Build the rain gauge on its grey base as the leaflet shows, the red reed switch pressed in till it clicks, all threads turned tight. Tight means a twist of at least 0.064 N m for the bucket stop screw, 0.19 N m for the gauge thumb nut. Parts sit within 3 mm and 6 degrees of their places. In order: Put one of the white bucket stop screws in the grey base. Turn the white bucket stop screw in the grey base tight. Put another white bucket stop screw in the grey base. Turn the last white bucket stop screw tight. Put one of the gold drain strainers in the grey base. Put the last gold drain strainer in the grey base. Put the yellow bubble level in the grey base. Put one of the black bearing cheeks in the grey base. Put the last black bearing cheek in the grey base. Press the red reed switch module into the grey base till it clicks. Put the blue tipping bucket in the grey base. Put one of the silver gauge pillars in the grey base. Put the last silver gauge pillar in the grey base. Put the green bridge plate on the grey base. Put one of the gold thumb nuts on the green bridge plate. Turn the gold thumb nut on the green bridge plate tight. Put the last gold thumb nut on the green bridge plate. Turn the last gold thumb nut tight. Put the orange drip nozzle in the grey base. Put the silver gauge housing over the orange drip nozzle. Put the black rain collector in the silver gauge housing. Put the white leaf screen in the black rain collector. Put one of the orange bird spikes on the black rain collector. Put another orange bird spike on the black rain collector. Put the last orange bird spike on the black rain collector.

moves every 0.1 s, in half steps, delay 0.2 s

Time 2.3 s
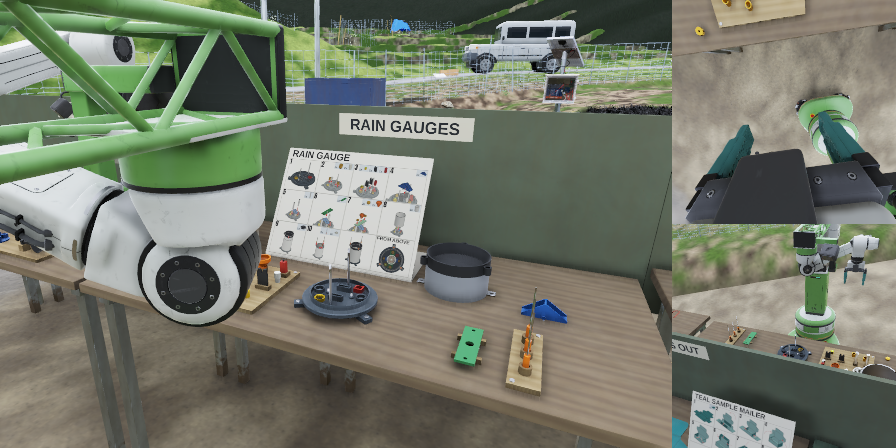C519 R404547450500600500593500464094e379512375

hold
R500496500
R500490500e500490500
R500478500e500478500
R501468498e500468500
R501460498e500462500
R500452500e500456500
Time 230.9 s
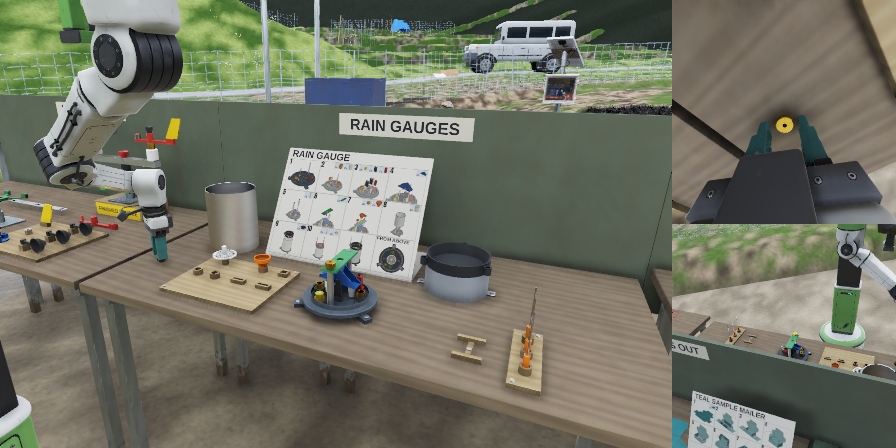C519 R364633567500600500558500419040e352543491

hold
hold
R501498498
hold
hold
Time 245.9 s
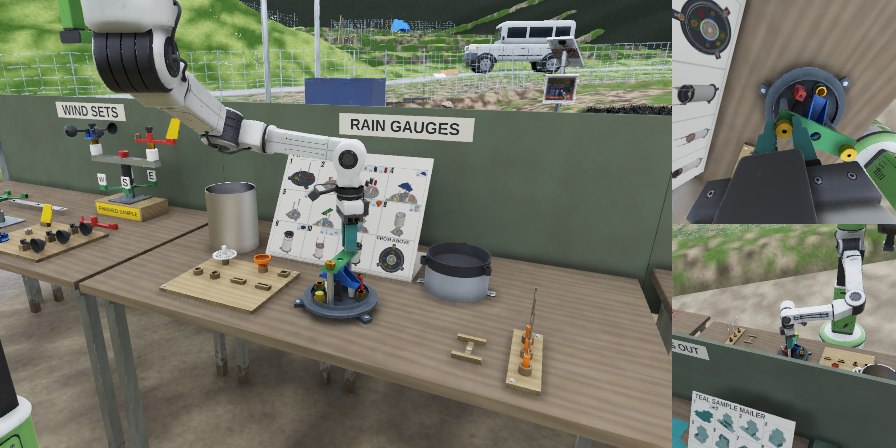C519 R508604514500600500510500401025e429530533

R497498501500610500500
R497498501500610500500
R497498501502610501500e512470508
R499498502502610501500
R499498502500610500500
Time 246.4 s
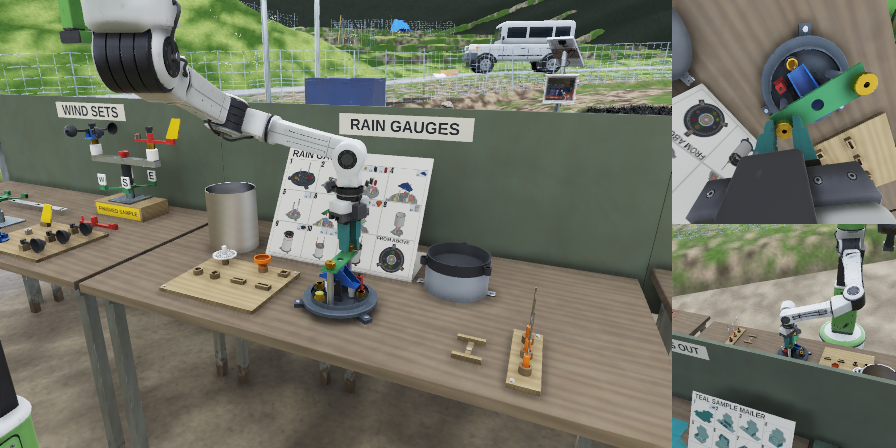C519 R508604514500600500420500440025e432523536

R499498502500610500500e510472507
R499498502500610500500
R499498502501610498500
R499498502501610498500e509476504
R499498502500610500500
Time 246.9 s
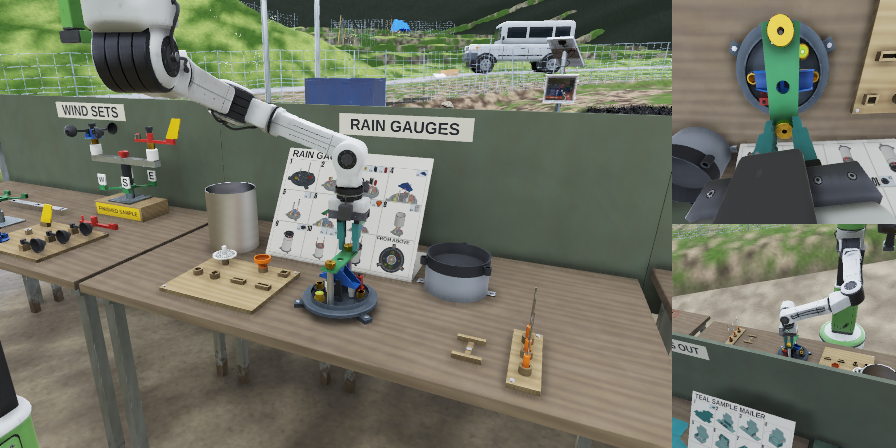C519 R508604514500600499407500537025e435516537

R499498502500598500500
R499498502500576500500
R499498502500548500500
hold
R500498500500504500500
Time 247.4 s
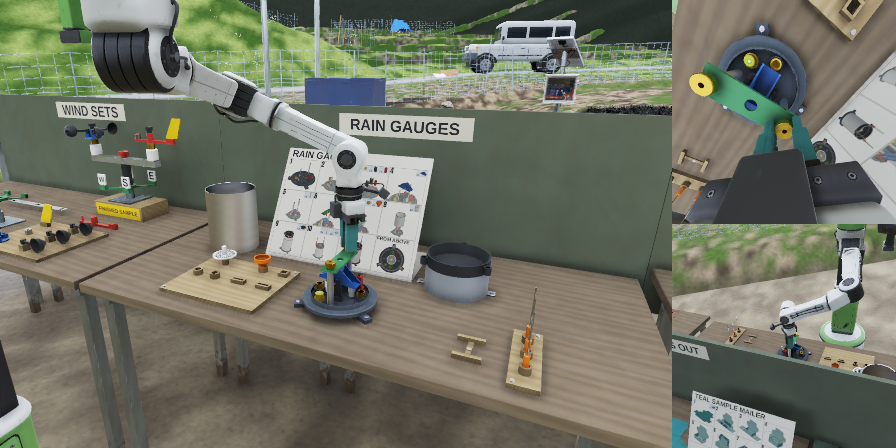C519 R508605514500600500472500596025e437512538

hold
hold
hold
R499498502500500500510
R499498502500500500507
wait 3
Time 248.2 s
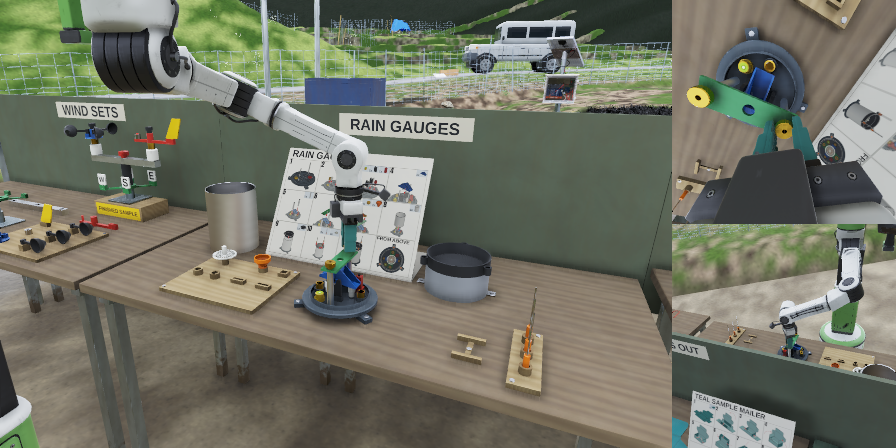C519 R508605514500600500481500598026e437511538

R501500498
R501500498500496500500
R501500498500478500500e500500500
R500500500500454500500
R500498500500424500500e496504500
R500498500500402500500
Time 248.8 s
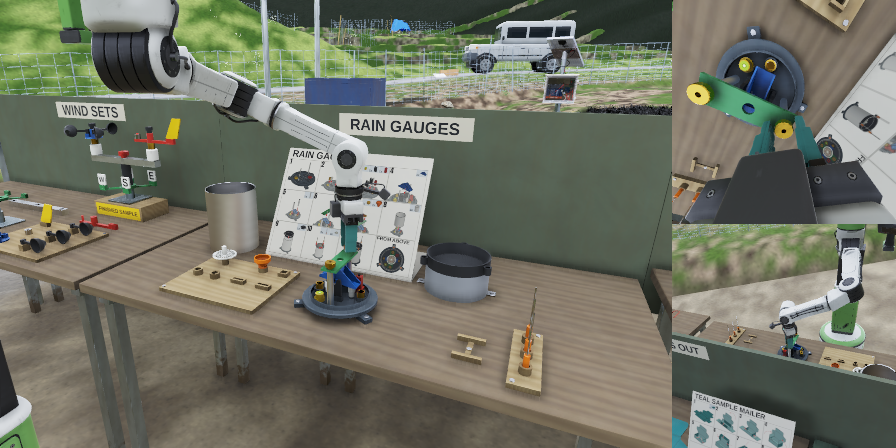C519 R508604514500600500474500597032e437511538

R501500498500394500500
R501500498500390500500
R500500500502390501500e493518497
R498500499502390501500
R500500500500390500500e491518496
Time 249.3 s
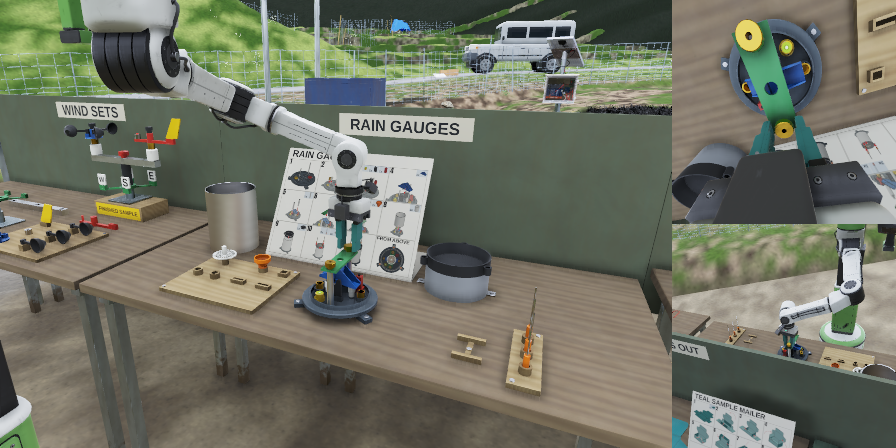C519 R508604514500600499410500543032e434516537

R500498500500390500500
R500498500500390500500
R498500499500390500500e490526493
R500500500500390500500
R501500498500390500500
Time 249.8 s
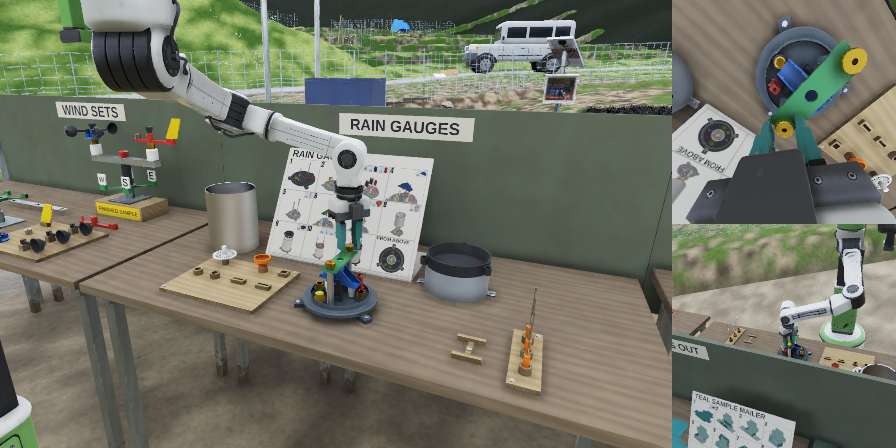C519 R508604514500600500417500445032e432522536

R500500500500390500500e493526490
R500500500500390500500
R500498500500390500500
R498500499499390502500e493532486
R500500500499390502500
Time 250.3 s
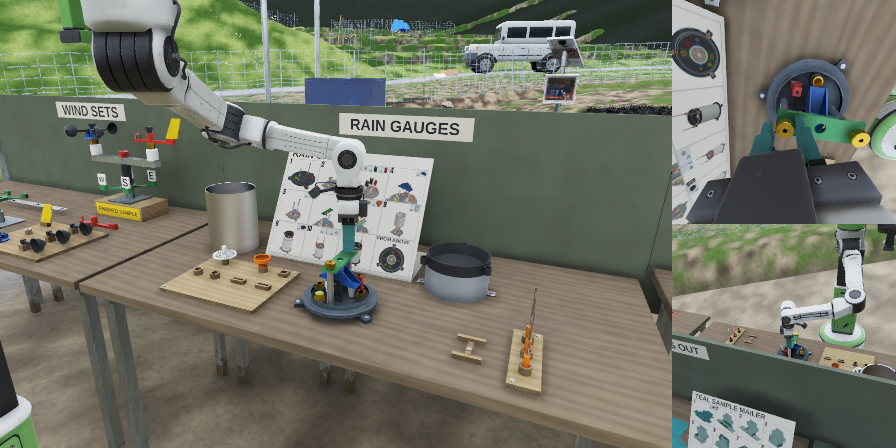C519 R508604514501600500504500400032e429529533

R500500500500390500500
R500500500502390501500e492534483
R500498500502390501500
R500498500500390500500
R498500499500390500500e494536475
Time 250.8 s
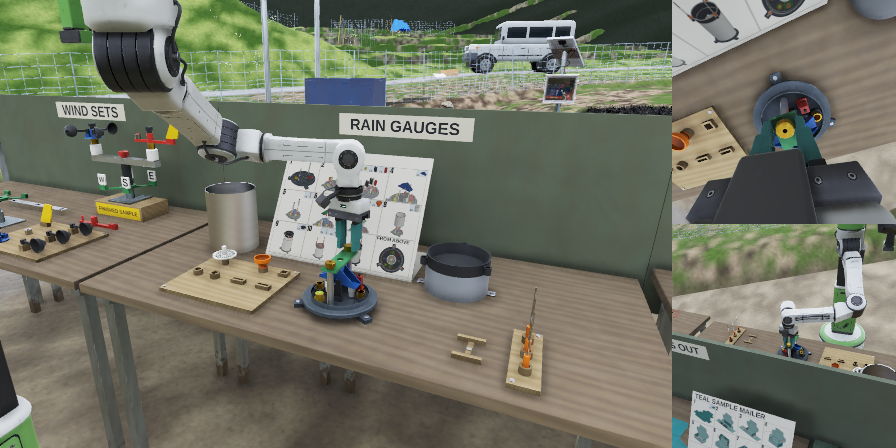C519 R508605514500600500588500452032e427539529

R501500498500390500500
R501500498500394500500
R500500500500414500500e499530478
R500500500502440501500
R500498500502468501500
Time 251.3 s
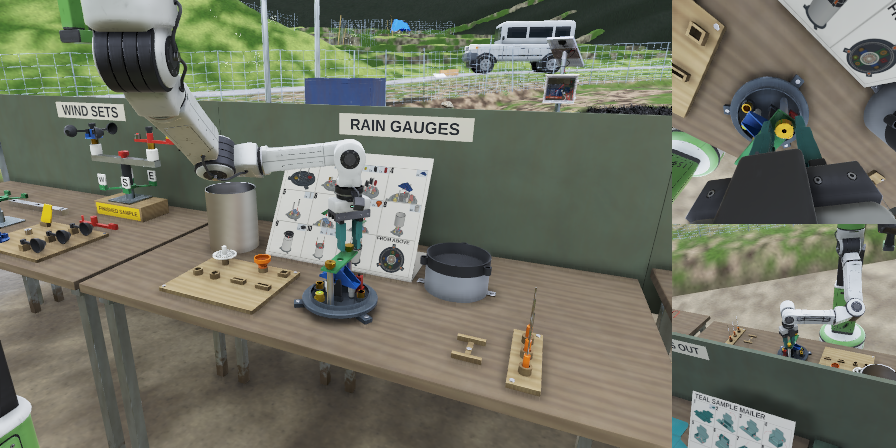C519 R508604514500600500587500549032e425549521

R501498498500488500500
R500500500
R500500500500502500468
hold
hold
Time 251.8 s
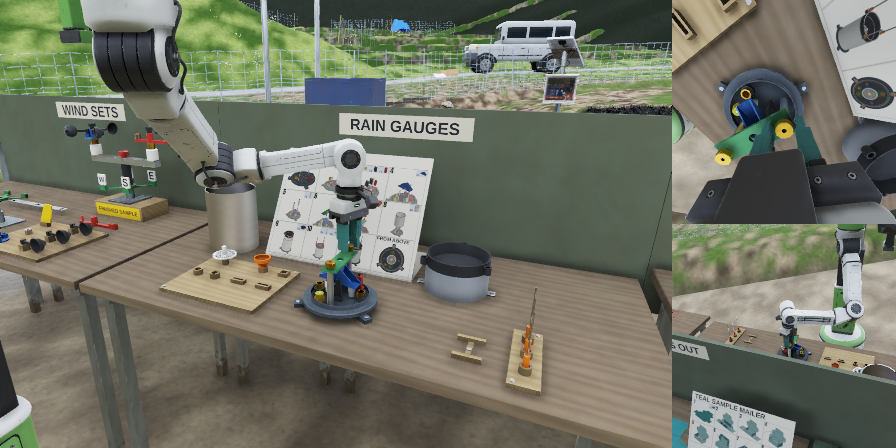C519 R508604514500600500569500572032e425552519

hold
R500500500
hold
R500500500500502500500
R500500500500522500500
R500500500500546500500
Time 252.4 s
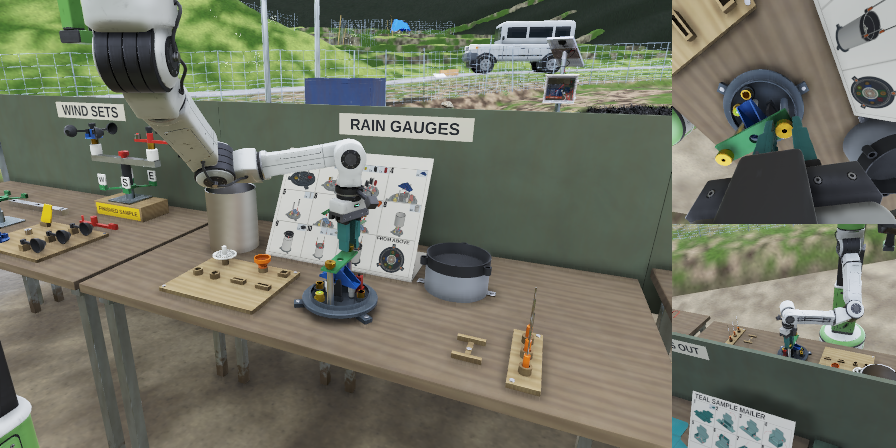C519 R508604514500600500570500572025e425552519

R500500500500576500500e500470524
R500500500500598500500
R500500500500608500500e504458530
R500500500500610500500
R500500500500610500500e506460525
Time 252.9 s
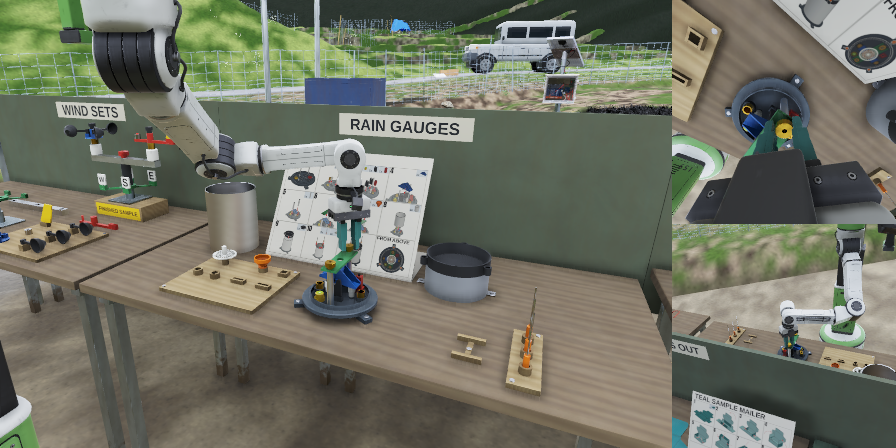C519 R508604514500600500596500527025e426546524

R498500499500610500500
R498500499500610500500e506462520
R498500499500610500500
R498500499500610500500e509464518
R498500499500610500500
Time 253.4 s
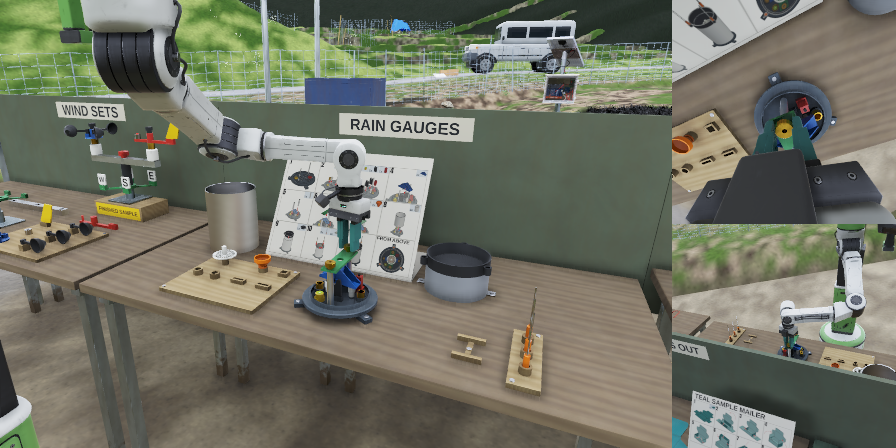C519 R508604514500600500573500432025e428536530

R498500499500610500500
R497500501500610500500e512466512
R497500501500610500500
R497500501500610500500
R497500501502610501500e511470510
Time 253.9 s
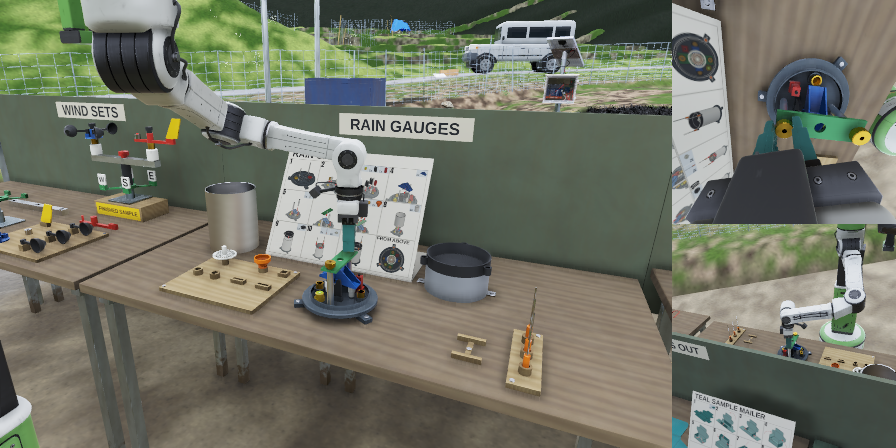C519 R508604514500600500479500402025e430527534

R499500502502610501500
R499500502502610501500
R499500502500610500500e510472507
R499500502500610500500
R499500502502610501500
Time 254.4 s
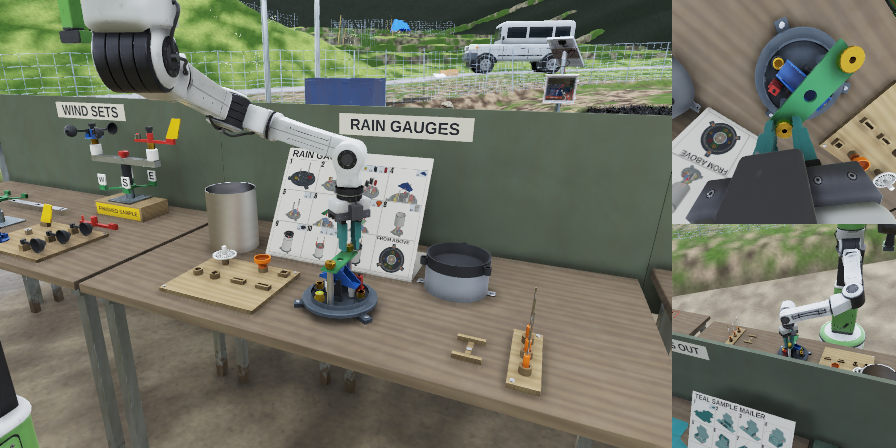C519 R508604514500600500406500467025e433520536

R499500502501610498500e509478504
R499500502501610498500
R499500502500610500500
R499500502500606500500e510482502
R499500502500586500500
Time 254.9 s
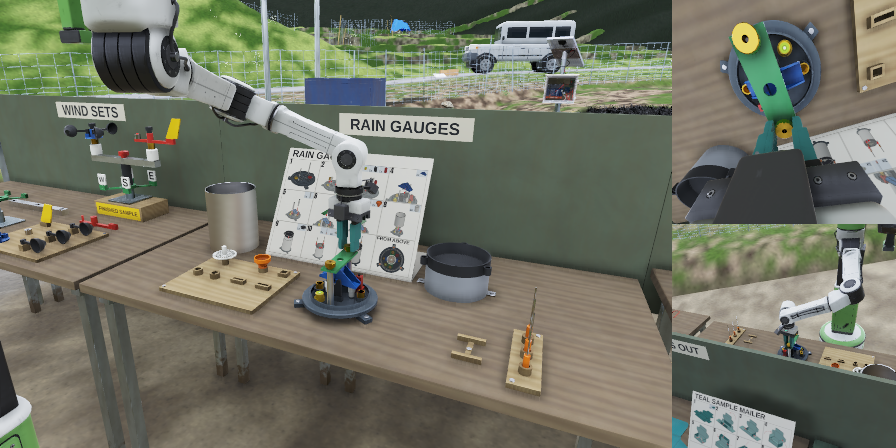C519 R508605514500600500423500563025e436514538

R499500502501562498500
R499500502501534498500
hold
hold
R500500500500500500510
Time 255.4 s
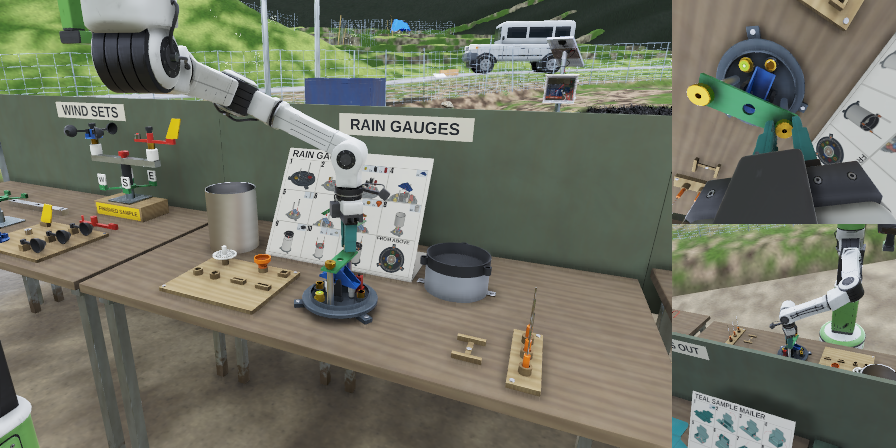C519 R508605514500600500480500598025e437511538

R500500500500500500507
hold
hold
hold
hold
R500498500500496500500
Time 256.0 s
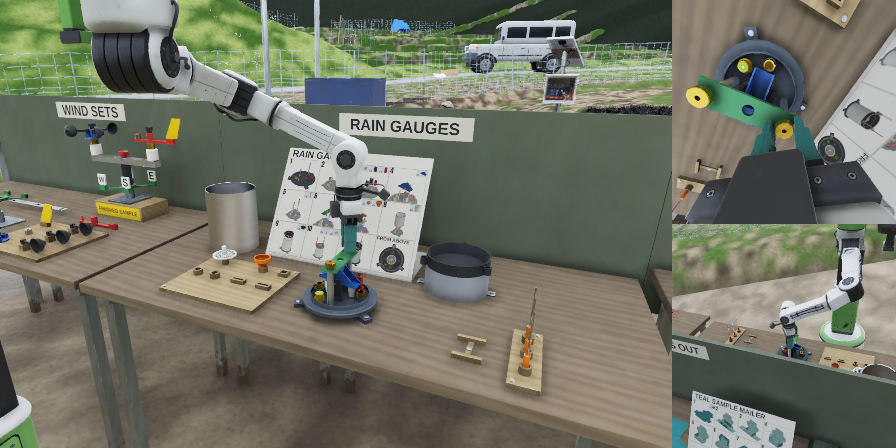C519 R508605514500600500481500598032e437511538

R500498500500476500500
R500498500500454500500e503500499
R501500498500426500500
R500500500500402500500
R500500500499392502500
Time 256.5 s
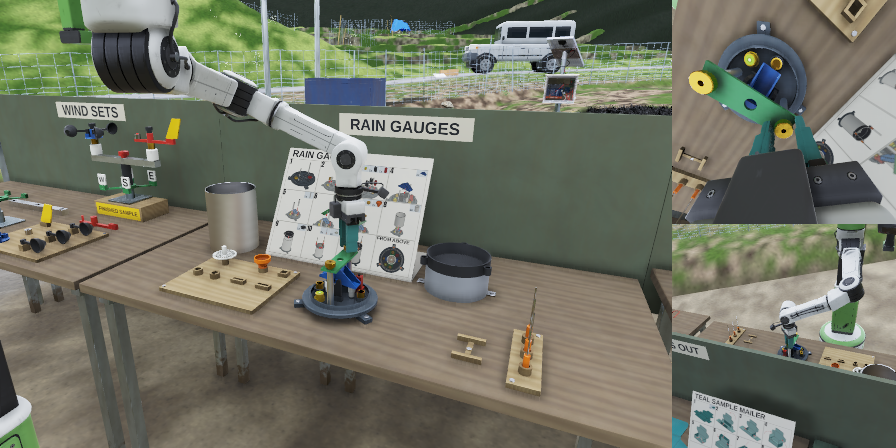C519 R508604514500600500458500591032e437511538

R500498500500390500500e495516497
R500500500502390501500
R500500500500390500500
R501500498500390500500e489522495
R498498499500390500500
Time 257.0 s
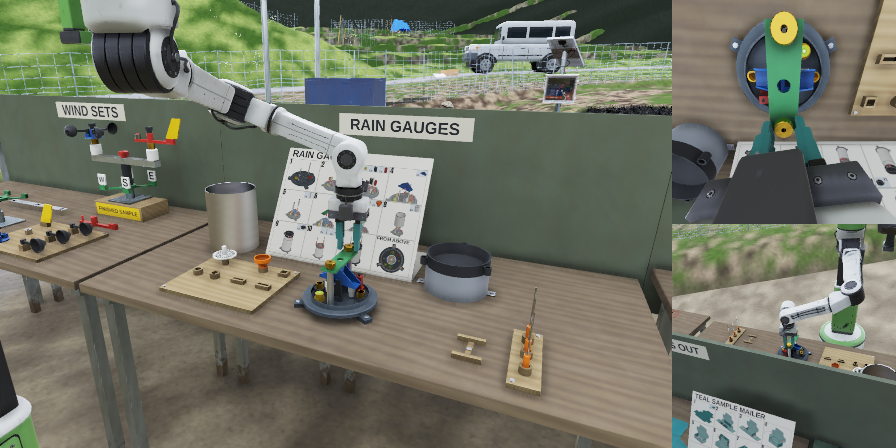C519 R508605514500600500401500513032e435516537

R500498500500390500500
R500500500500390500500e492524494
R500500500500390500500
R501500498499390502500
R500500500499390502500e493526490
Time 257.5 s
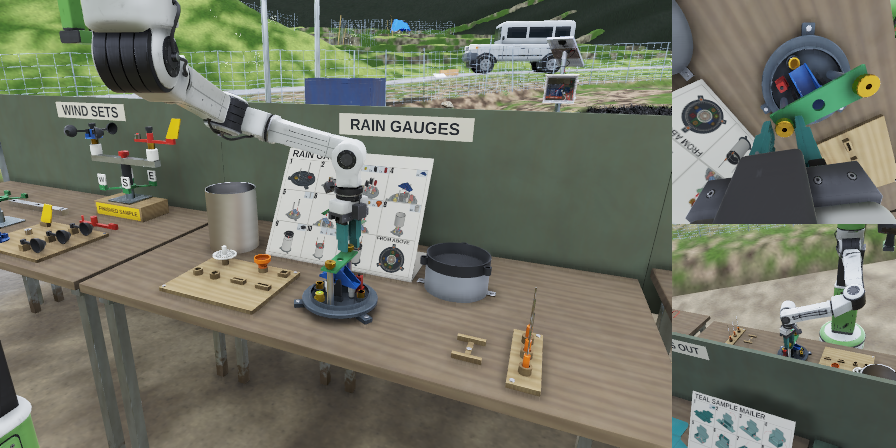C519 R508605514500600500437500422032e431523536

R500500500500390500500
R500498500502390501500
R499500497500390500500e492530488
R500500500500390500500
R500500500500390500500
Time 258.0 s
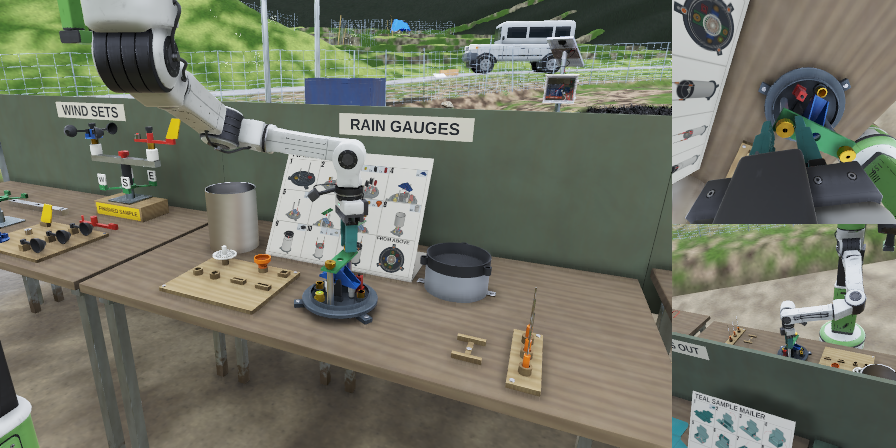C519 R508604514500600500534500406032e429531533

R501500498500390500500e493534481
R500500500500390500500
R500498500500390500500
R498500499500390500500e496538476
R500500500500390500500
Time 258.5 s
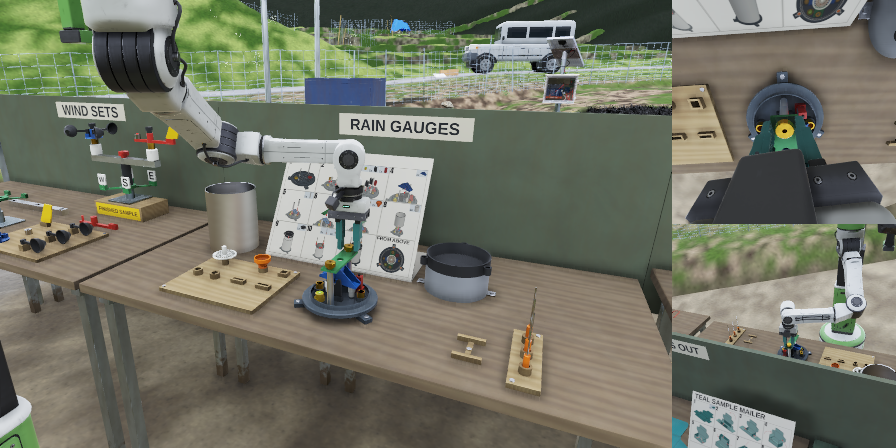C519 R508605514500600500598500481032e426540528

R500500500500394500500
R501500498500414500500e501528478
R500498500502440501500
R500498500502468501500
R501500498500488500500
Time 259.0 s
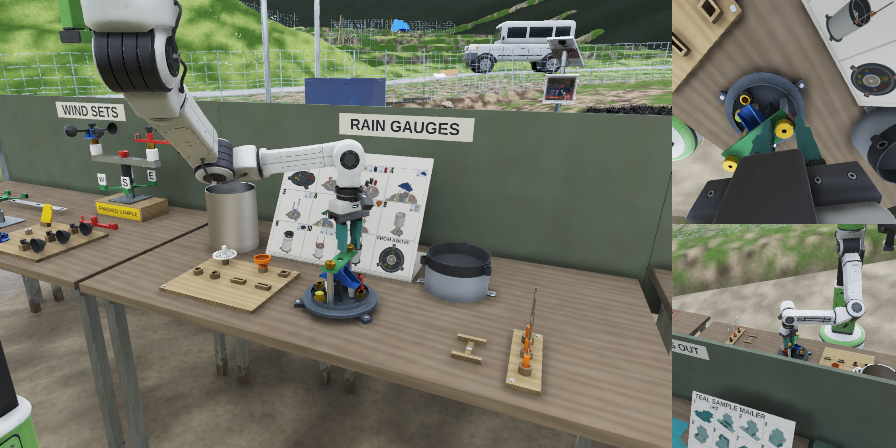C519 R508605514500600500576500565032e425550521

hold
R500500500500502500468
hold
R498498499500500500500
hold
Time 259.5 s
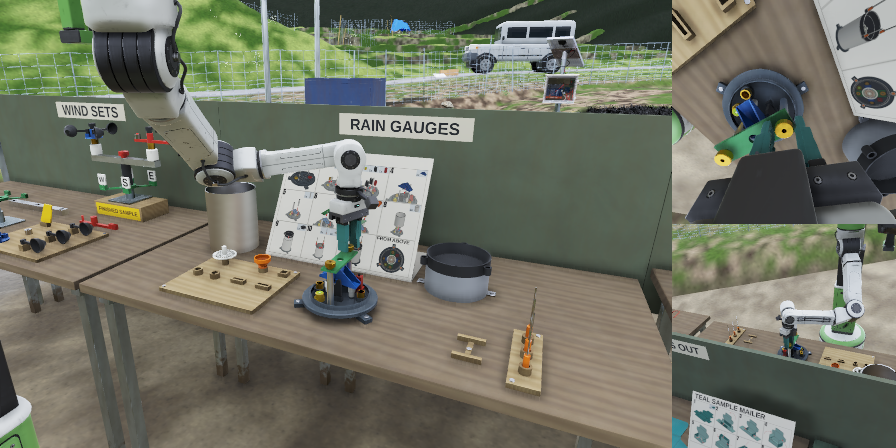C519 R508605514500600500570500572032e425551520

R500500500
hold
R500500500500504500500
R500500500500522500500
R500500500500546500500
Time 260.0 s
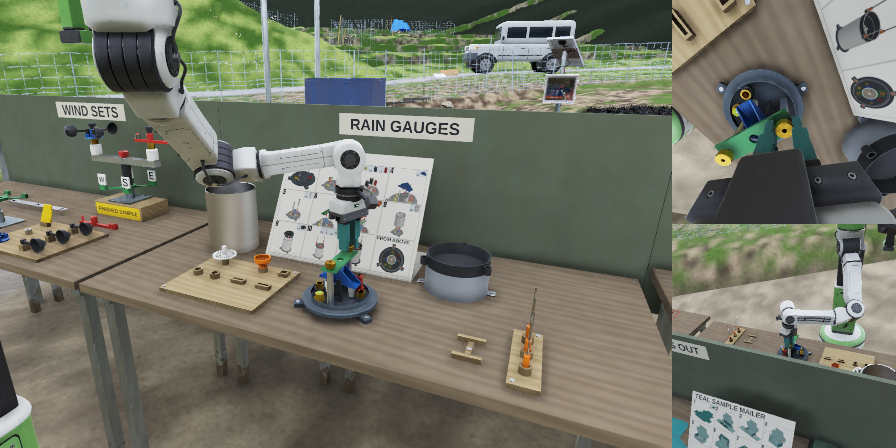C519 R508604514500600500570500572024e425551520

R500500500500576500500e502470523
R500500500500598500500
R500500500500608500500e504460529
R500500500500610500500
R500500500500610500500e507460523
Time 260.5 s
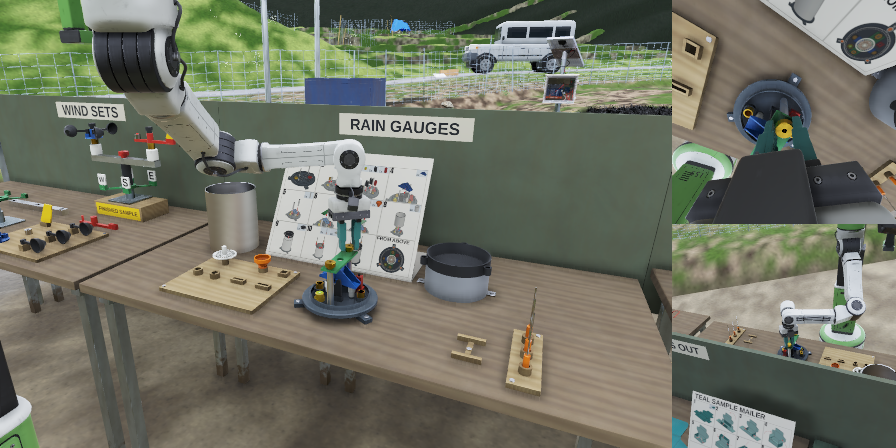C519 R508604514500600500599500517024e426546524

R498500499500610500500
R498500499500610500500e508462521
R498500499500610500500
R498500499500610500500
R498500499500610500500e508464515
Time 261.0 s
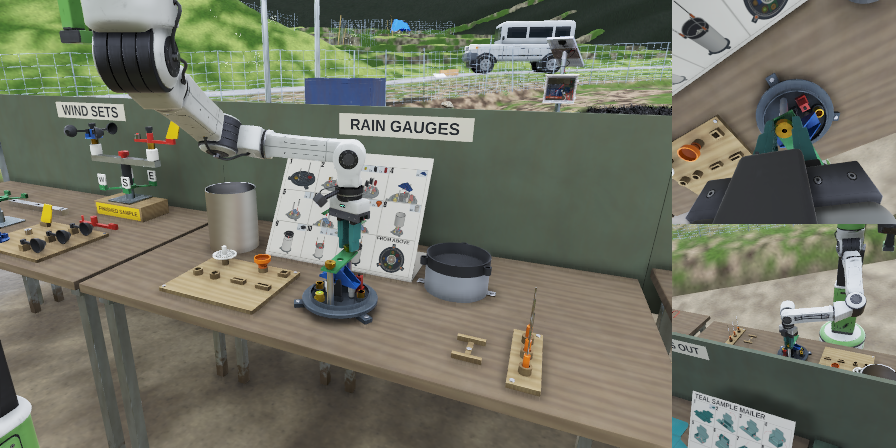C519 R508604514500600500566500425024e428535531

R498500499500610500500
R497500501500610500500
R497500501500610500500e510468511
R497500501500610500500
R497500501500610500500
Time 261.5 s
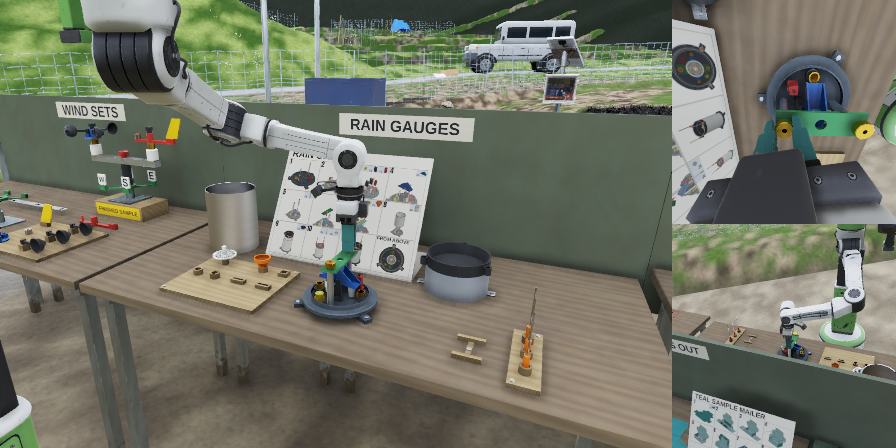C519 R508605514500600500470500405024e430527534

R499500502500610500500e512472508
R499500502502610501500
R499500502503610499500
R499500502501610498500e508474506
R499500502500610500500
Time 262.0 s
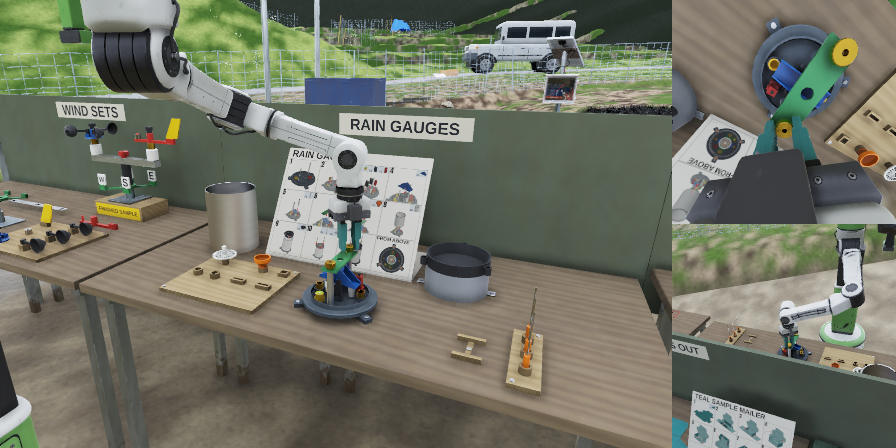C519 R508605514500600500403500476024e433519536

R499500502500610500500
R499500502501610498500e510482502
R499500502501610498500
R499500502500606500500
R499500502500588500500e508484502
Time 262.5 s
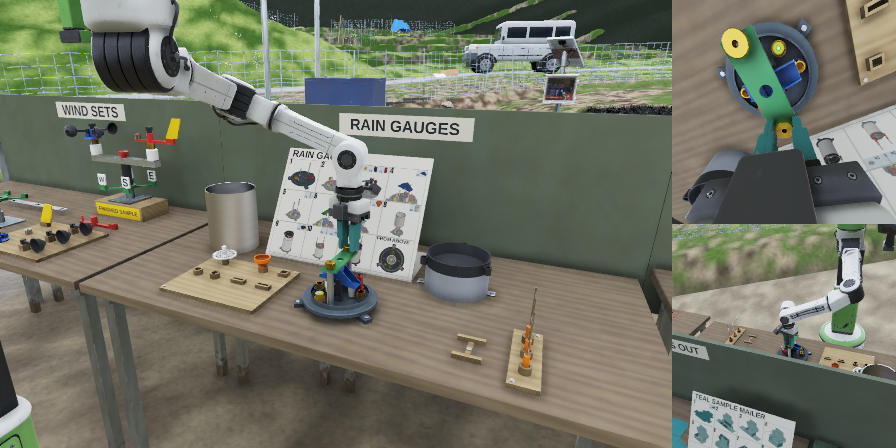C519 R508605514500600500429500571024e436513538

R499500502500562500500
R499500502500534500500
hold
hold
hold
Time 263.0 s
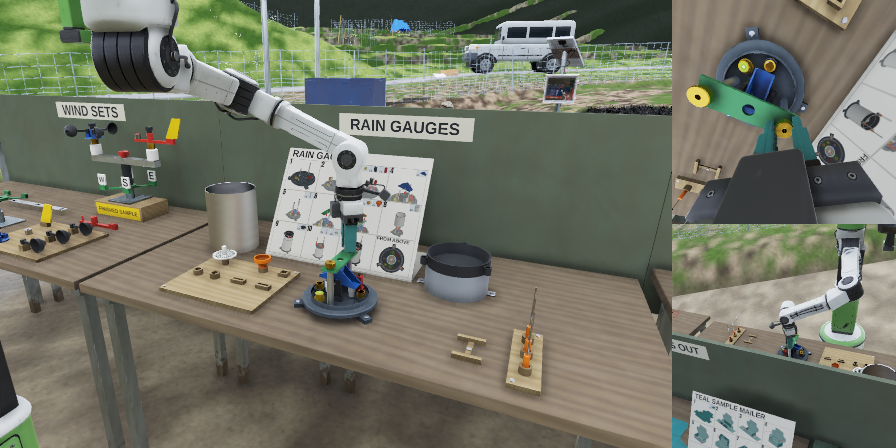C519 R508605514500600500481500598024e438510538

R500500500500498500510
R500500500500498500508
hold
hold
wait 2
R500498500500488500500
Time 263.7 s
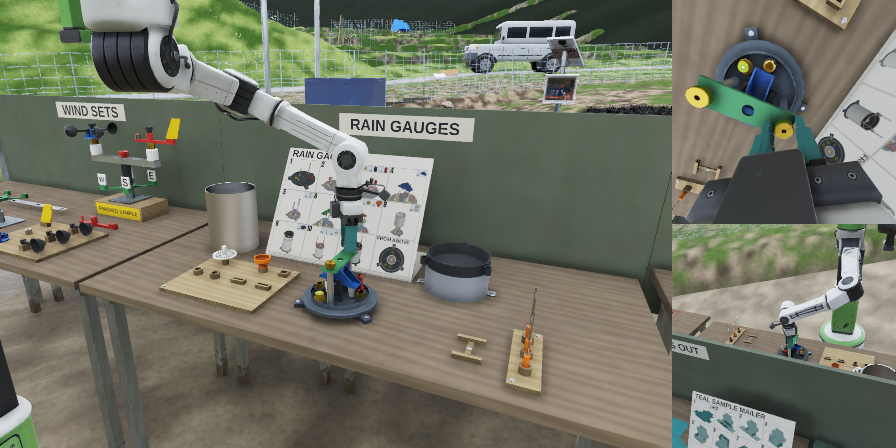C519 R508605514500600500481500598032e438510538

R500498500500468500500
R500500500500440500500
R500500500500414500500e494510499
R500500500500398500500
R501498498502392501500
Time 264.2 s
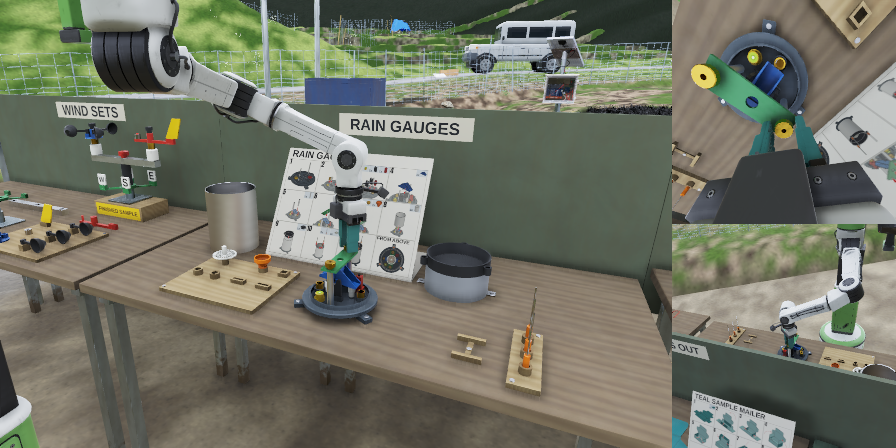C519 R508605514500600500450500587032e437512538

R501500498502392501500e493518497
R500500500500392500500
R500500500500392500500e490518498
R500500500500392500500
R500498500500392500500
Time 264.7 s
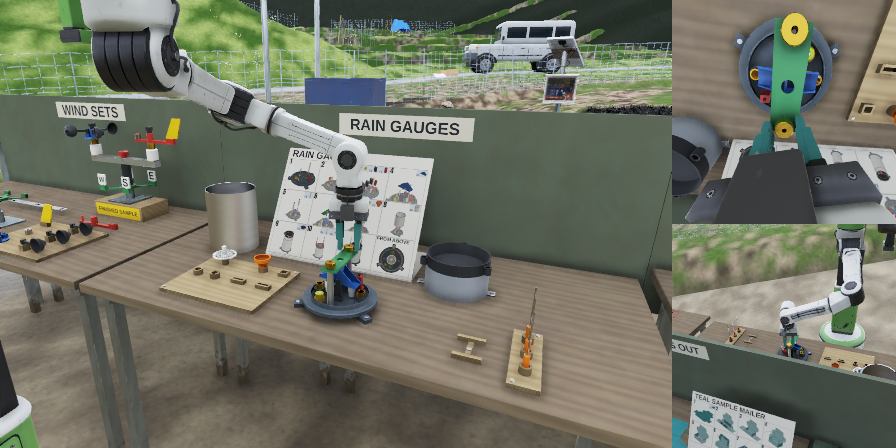C519 R508605514500600500400500505032e434516537

R500498500500392500500e492520494
R498500499502392501500
R500500500502392501500
R500500500500392500500e491528491
R500500500500394500500
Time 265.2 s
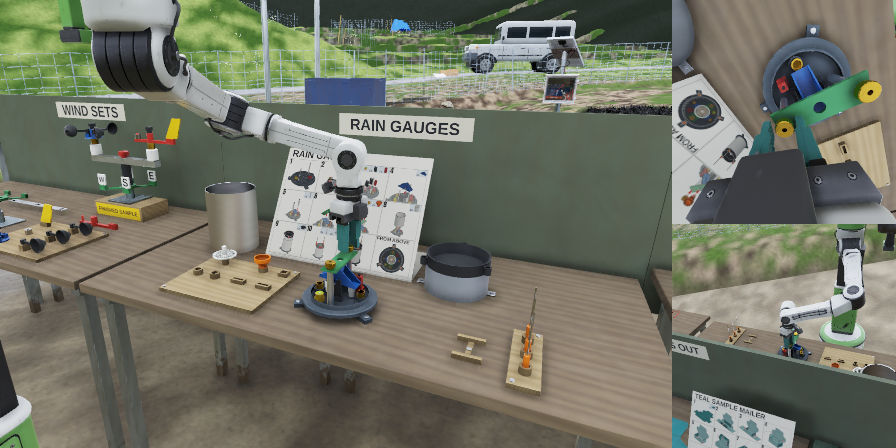C519 R508605514500600500442500418032e432522536

R501500498500394500500
R498500499500392500500e492528489
R498498499500392500500
R500498500500392500500
R500500500500392500500e494532484
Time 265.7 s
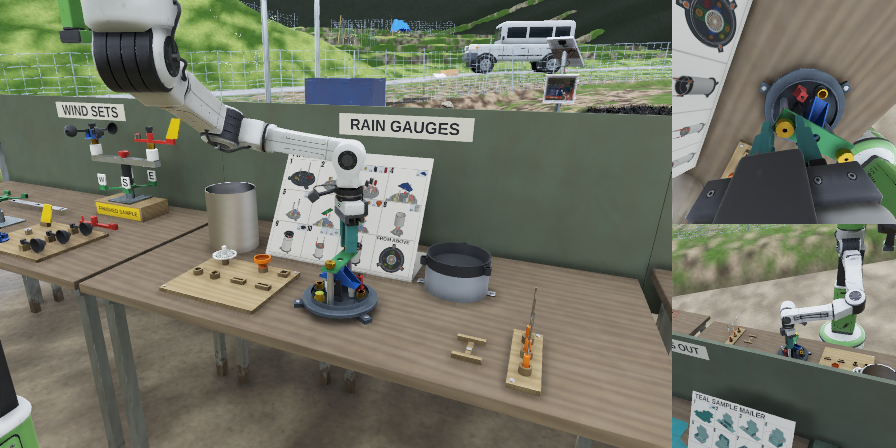C519 R508605514500600500538500407032e429530533

R500500500500392500500
R500500500500404500500
R500500500500426500500
R500500500500454500500e499512493
R501498498500480500500
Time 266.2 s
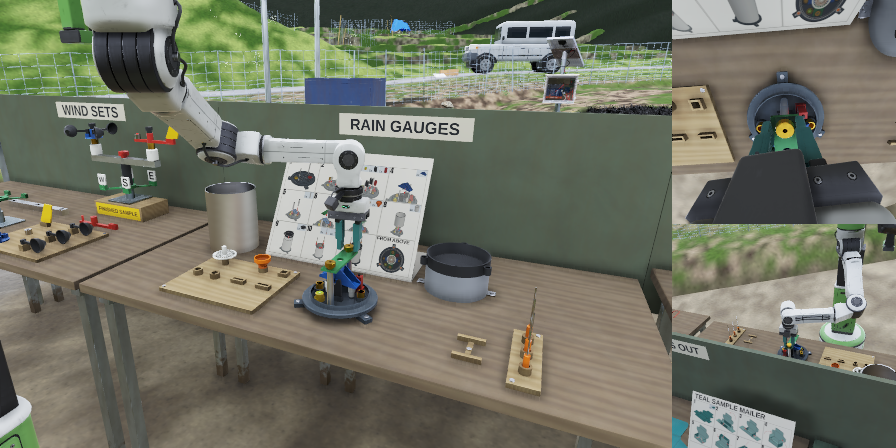C519 R508605514500600500597500476032e426539528

hold
hold
R500500500500500500468
hold
hold
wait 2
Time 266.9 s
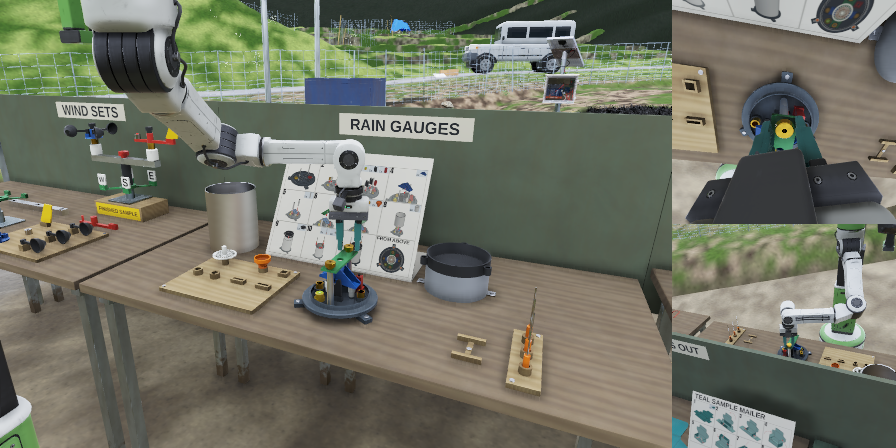C519 R508605514500600500600500491032e426541527

hold
R498500499500512500500
R498500499500534500500
R498500499500560500500
R498500499500584500500e508468517
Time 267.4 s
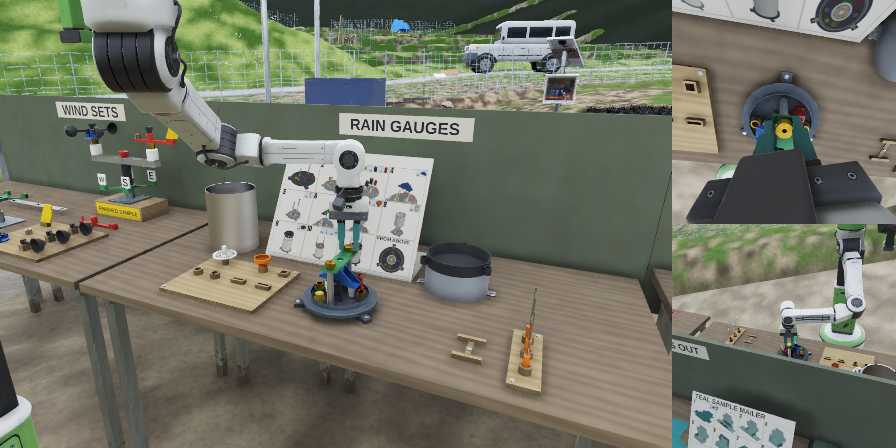C519 R508605514500600500599500487025e426541527

R498500499500598500500
R498500499500602500500
R498500499500602500500e509466518
R498500499500604500500
R498500499500604500500
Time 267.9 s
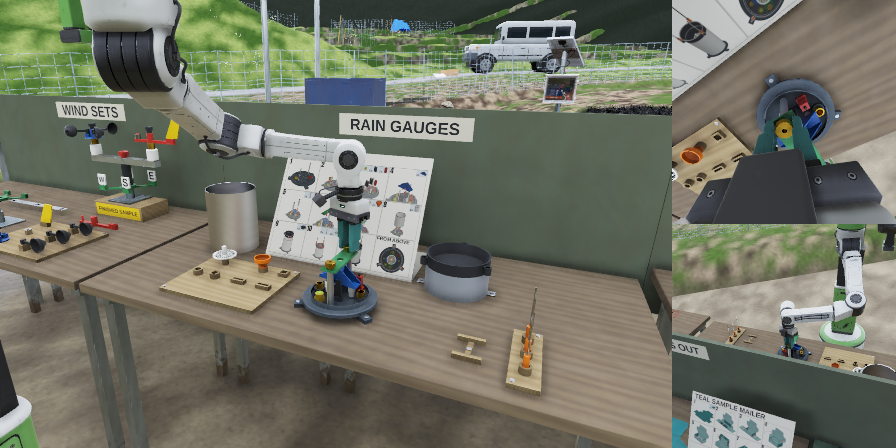C519 R508605514500600500564500423025e428534531

R497500501500602500500e510468511
R497500501500602500500
R497500501500604500500
R497500501500604500500e509472509
R497500501502602501500
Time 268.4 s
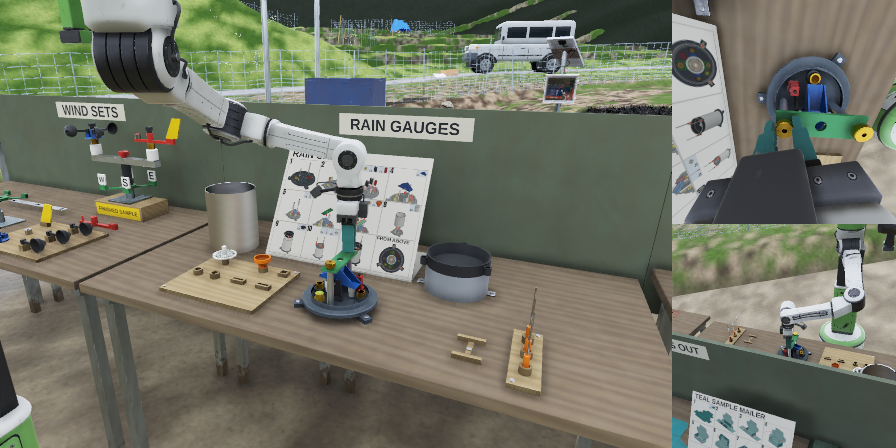C519 R508605514500600500474500403025e431525535

R497500501502602501500
R499500502500604500500e510474507
R499500502500604500500
R499500502501604498500
R499500502501602498500e509478504
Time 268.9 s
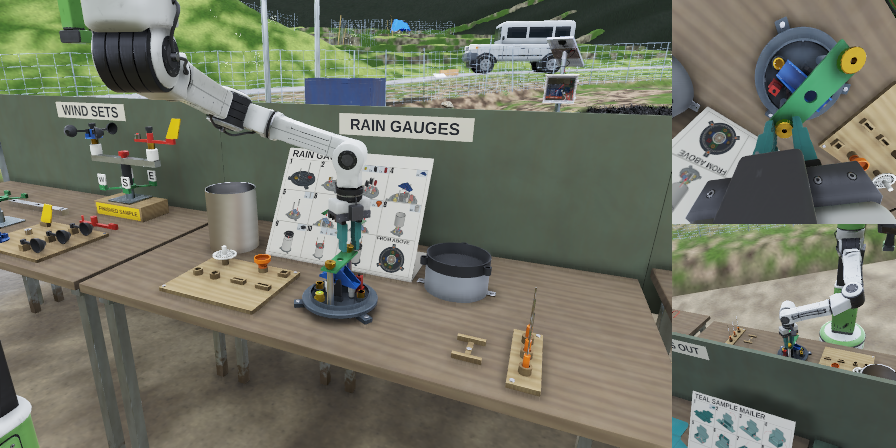C519 R508605514500600499406500465025e433519536

R499500502501602498500
R499500502501592498500
R499500502501574498500
R499500502500556500500
R499498502502546501500e508486502
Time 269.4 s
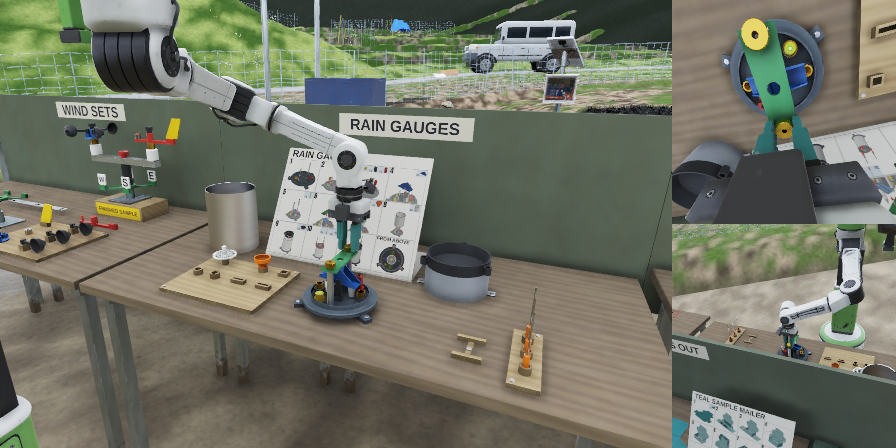C519 R508605514500600499416500553025e436514537

R499498502502540501500
R498500499500540500500
R498500499500540500500
R497500501500540500500
R499500502500532500500
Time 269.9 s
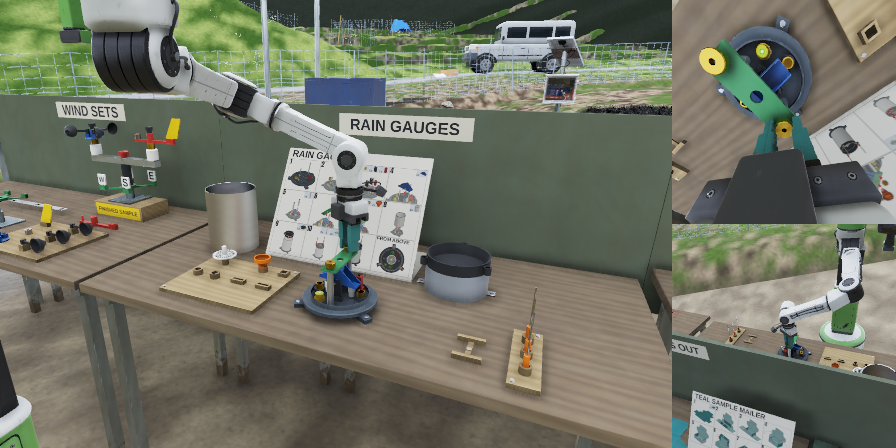C519 R508605514500600500445500584025e437512538

hold
hold
hold
R499500502502502501510
R499500502502502501508
hold
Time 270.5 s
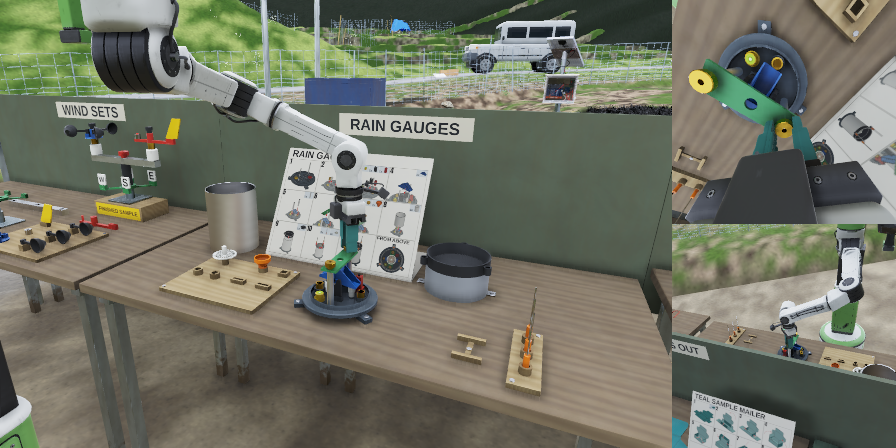C519 R508605514500600500464501593025e437511538

R499498502500500500500
R500498500
hold
R499492497
R498476499e500480504
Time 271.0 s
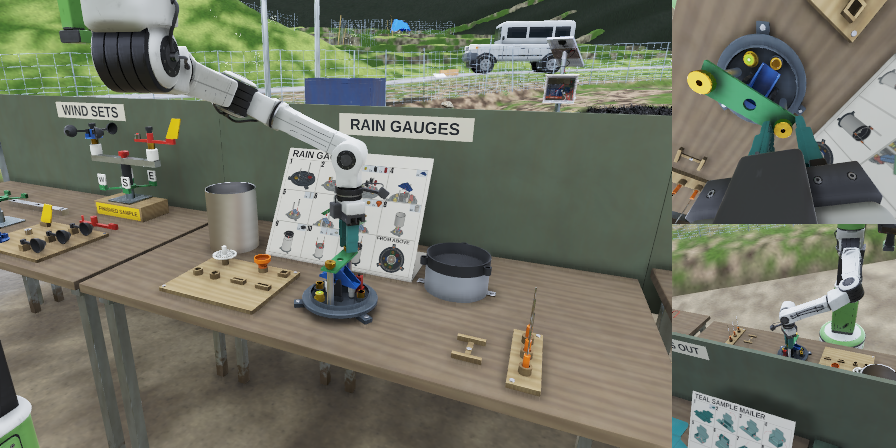C519 R508605514500600500464500593033e437511538

R491468505500494500529e489470508
R477470511500486500500e473476510
R456482519500476500500
R436498530500464500500
R415510540500454500500
